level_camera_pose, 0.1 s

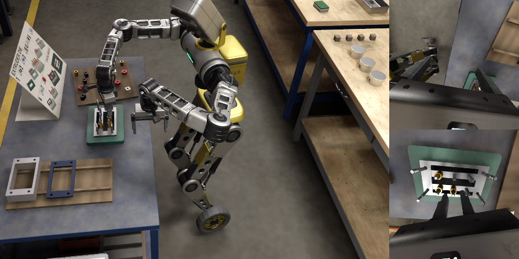R -310 1228 1324, -1 100 0, -44 0 90, 28. L -109 1140 1129, 0 100 0, -99 0 -14, 110. Base. Camera 1320, 4 71 71, 100 -6 0
R423807581499600500456500590028 L473785532500600500401500486110 B500500500

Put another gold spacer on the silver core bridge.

R420800587500600500458500591028
